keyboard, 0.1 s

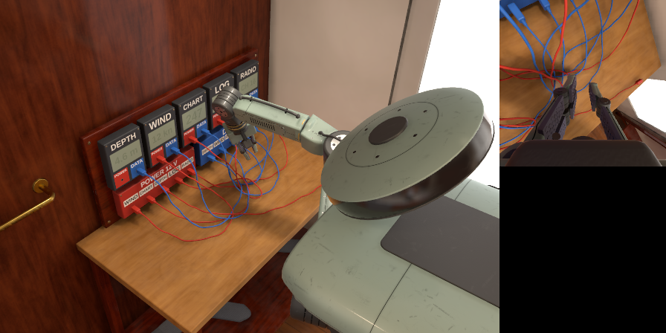R -1 869 1227, 25 90 35, 90 -35 27, 20. Base. Camera 1832, 0 61 80, 100 0 0

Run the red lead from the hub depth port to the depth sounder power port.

> d22 f5 w5 k1 e4 j4
